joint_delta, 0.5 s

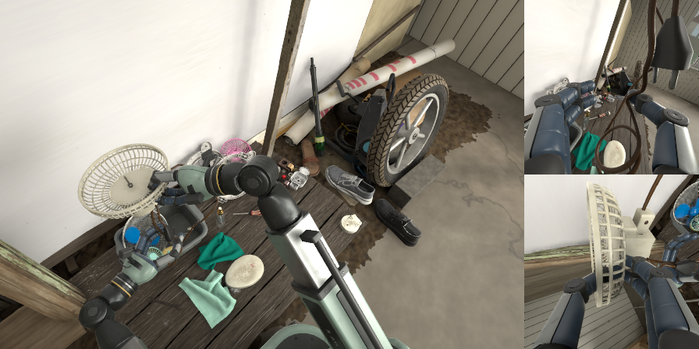R joints 0 128 108 35 -74 150, 639 -34 739, 70 55 -46, -36 -28 -89, 0, tips 0 6 138, 12 20 150, -12 17 149. L joints 3 90 103 88 -79 17, 634 -36 516, 25 -97 -4, -92 -25 29, 45, tips 0 32 145, 12 -31 146, -12 -30 147. Torso joints 19. Camera 250 83 1340, 36 -43 -82, -68 -72 8

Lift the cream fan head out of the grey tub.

R501500498502504497500t500521482i500464482m500467483 L511497511500489497506t500504501i500498500m500497500
